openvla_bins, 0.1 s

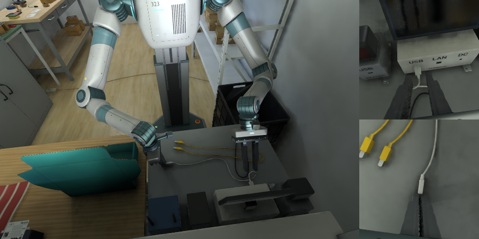R -77 214 850, 22 64 74, 12 73 -67, 3. L 292 199 723, 9 99 14, -99 10 -4, 28. Base. Camera 788, -5 -67 -74

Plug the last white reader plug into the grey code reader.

134 121 121 121 125 121 1 121 123 130 131 126 141 55 128 128 128
